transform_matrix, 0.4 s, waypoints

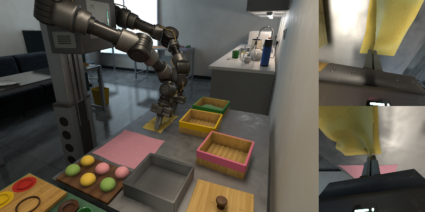R 437 -55 30, -22 -30 -93, 97 -19 -17, 2. L 483 166 31, -18 -2 -98, -97 18 17, 2. Base. Camera 711 -993 548, -25 89 -38, 96 26 -1
right matrix: 0.120 0.968 -0.222 0.437 0.934 -0.186 -0.304 -0.055 -0.335 -0.171 -0.926 0.030; gripper: 0.002
left matrix: -0.177 -0.969 -0.175 0.483 -0.983 0.183 -0.020 0.166 0.051 0.169 -0.984 0.031; gripper: 0.002
base: 0.000 0.000 0.000

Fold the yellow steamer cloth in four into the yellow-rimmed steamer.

right matrix: 0.112 0.964 -0.243 0.443 0.937 -0.184 -0.298 -0.056 -0.332 -0.194 -0.923 0.024; gripper: 0.000
left matrix: -0.174 -0.964 -0.201 0.488 -0.983 0.181 -0.013 0.165 0.049 0.196 -0.979 0.023; gripper: 0.000
